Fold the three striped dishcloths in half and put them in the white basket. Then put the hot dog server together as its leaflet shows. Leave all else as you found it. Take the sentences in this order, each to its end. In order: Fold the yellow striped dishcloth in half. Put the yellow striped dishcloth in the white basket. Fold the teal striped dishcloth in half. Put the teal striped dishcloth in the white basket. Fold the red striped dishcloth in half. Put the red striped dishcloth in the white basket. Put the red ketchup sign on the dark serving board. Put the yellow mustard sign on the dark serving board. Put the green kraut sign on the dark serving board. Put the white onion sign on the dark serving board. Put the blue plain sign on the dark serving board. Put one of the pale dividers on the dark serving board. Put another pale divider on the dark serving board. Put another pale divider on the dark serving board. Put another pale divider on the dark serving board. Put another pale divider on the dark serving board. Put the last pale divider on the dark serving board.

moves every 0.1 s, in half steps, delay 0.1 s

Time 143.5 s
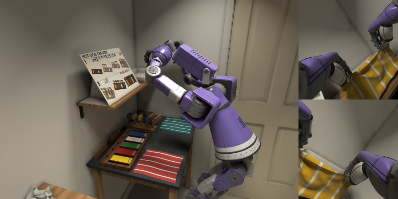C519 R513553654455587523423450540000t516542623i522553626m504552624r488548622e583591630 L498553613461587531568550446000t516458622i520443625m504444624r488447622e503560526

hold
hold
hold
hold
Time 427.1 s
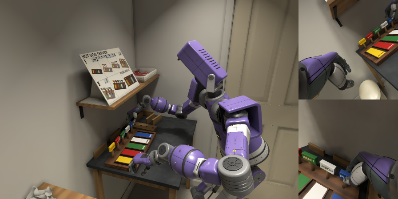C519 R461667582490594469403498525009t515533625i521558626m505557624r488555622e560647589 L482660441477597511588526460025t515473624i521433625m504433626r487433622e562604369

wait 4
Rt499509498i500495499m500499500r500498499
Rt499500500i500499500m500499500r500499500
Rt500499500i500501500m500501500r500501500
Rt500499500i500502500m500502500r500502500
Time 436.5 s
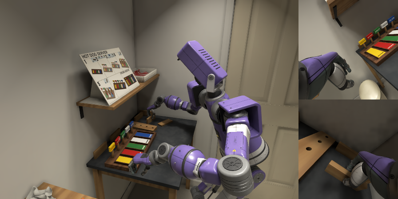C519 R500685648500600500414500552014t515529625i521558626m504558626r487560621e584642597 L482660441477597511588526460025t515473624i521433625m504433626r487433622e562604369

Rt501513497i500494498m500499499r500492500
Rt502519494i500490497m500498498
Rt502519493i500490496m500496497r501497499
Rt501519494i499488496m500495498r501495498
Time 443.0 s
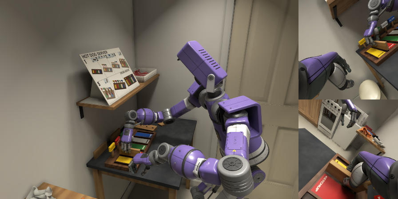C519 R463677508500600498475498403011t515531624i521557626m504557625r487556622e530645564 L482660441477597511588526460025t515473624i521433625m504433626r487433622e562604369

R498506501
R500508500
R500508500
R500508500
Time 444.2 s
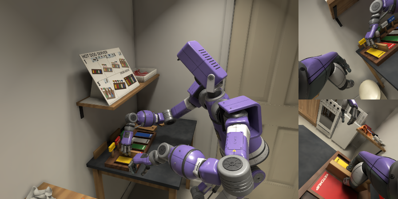C519 R463681508500600498473498404011t515531624i522557626m504558625r487556621e532646563 L482660441477597511588526460025t515473624i521433625m504433626r487433622e562604369

R502506499
R500506500
R500508500
R500500500
hold
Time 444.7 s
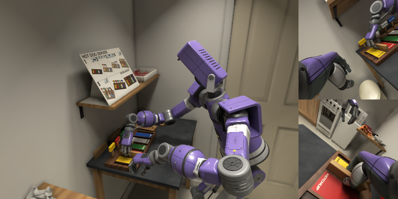C519 R463682508499600498473498404011t515531624i522557626m504557625r487556621e532646563 L482660441477597511588526460025t515473624i521433625m504433626r487433622e562604369

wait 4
Rt499517495i499490497
Rt499508498i499496499m500499500r500498499
Rt500499500i500500499m500501500r500501500
Rt500499500i500501500
Rt500499500i500502500m500502500r500502500
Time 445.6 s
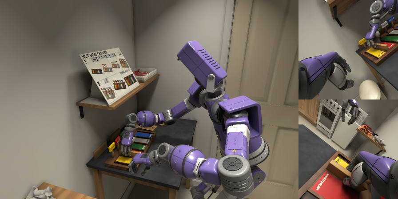C519 R463682508500600498473498404013t515530625i522558626m504558626r487557622e532646563 L482660441477597511588526460025t515473624i521433625m504433626r487433622e562604369

Rt500498500i500502500m500503500r500502500
Rt500496500i500504500m500504500r500504500
Rt500492500i500511500m500510500r500510500
Rt500495500i499510500r501510500
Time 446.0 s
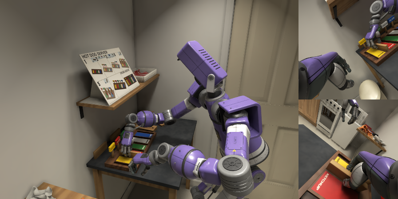C519 R463682508500600498473498404024t515525625i522564626m504564626r487563622e532646563 L482660441477597511588526460025t515473624i521433625m504433626r487433622e562604369

Rt500498500i499506499r501508500
hold
hold
Rt501501500
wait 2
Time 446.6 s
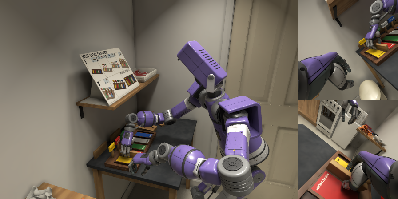C519 R463682508500600498473498404032t515524625i521570625m504570626r488571622e532646563 L482660441477597511588526460025t515473624i521433625m504433626r487433622e562604369

hold
R500486500
R500470500
R501456504
R505454514500502500500
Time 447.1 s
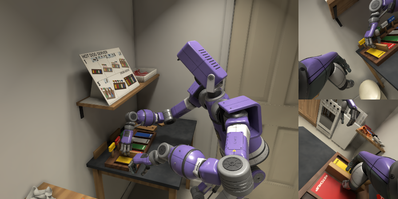C519 R463678508500600498473498404031t515524625i521570625m504570626r488571622e531646564 L482660441477597511588526460025t515473624i521433625m504433626r487433622e562604369

R517462532502508499500
R528478551502514499500
R537488567502520499500
R542492576502524499500
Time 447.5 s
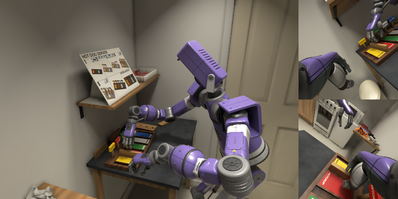C519 R467671517499600499466499406031t515524625i521570625m504570626r488571622e534644570 L482660441477597511588526460025t515473624i521433625m504433626r487433622e562604369

R540496575502524499500
R536498568502524499500
R532500566503524500500
R532500566501526502500
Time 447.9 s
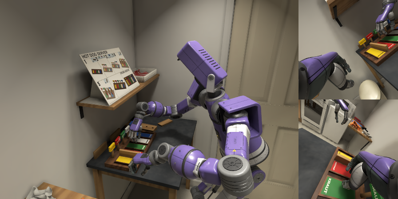C519 R476670535499600501447500415031t515524625i521570625m504570626r488571622e550644586 L482660441477597511588526460025t515473624i521433625m504433626r487433622e562604369

R530500565502528503500
R529500566502528503500
R527500567502530503500
R526500565502532503500e562490526
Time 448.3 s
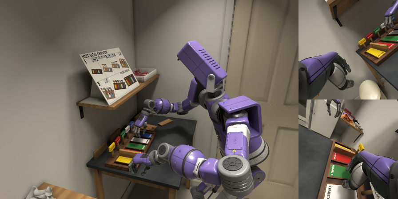C519 R482670547497600502432499427031t515524625i521570625m504570626r488571622e561642594 L482660441477597511588526460025t515473624i521433625m504433626r487433622e562604369

R526500565505530504500e561494519
R526500568505532504500
R523500565504530505500
R523500565504530505500
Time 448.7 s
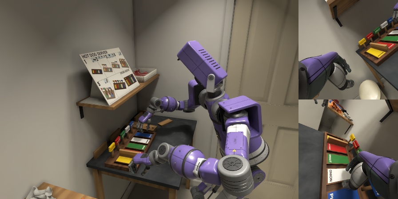C519 R488669564494600505415498447031t515524625i521570625m504570626r488571622e578640599 L482660441477597511588526460025t515473624i521433625m504433626r487433622e562604369

R522502566505530504500
R519500566505530504500
R518500564502528503500
R518500564504528502500
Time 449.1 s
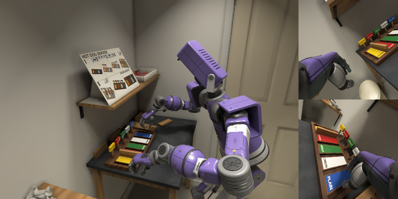C519 R493669578493599509406496467031t515524625i521570625m504570626r488571622e588641598 L482660441477597511588526460025t515473624i521433625m504433626r487433622e562604369

R513502565505526504500
R510502567505524504500
R506502568506524501500
R502500570506526501500
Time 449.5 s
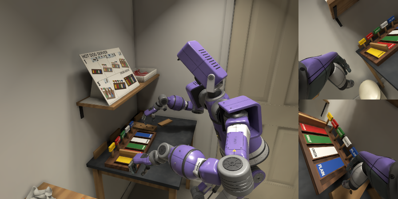C519 R495670593493599514401495486031t515524625i521570625m504570626r488571622e593642597 L482660441477597511588526460025t515473624i521433625m504433626r487433622e562604369

R498500574507524502500
R493500578507524502500
R490500577508524501500
R487500580508524501500
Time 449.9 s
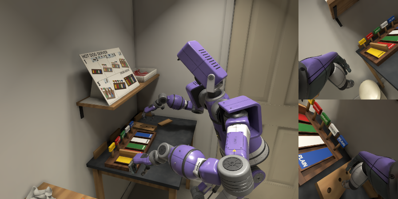C519 R494670610495598520400494504031t515524625i521570625m504570626r488571622e592641597 L482660441477597511588526460025t515473624i521433625m504433626r487433622e562604369

R483502577507524500500
R478502578506522501500
R476502575506520501500
R474500576506520501500
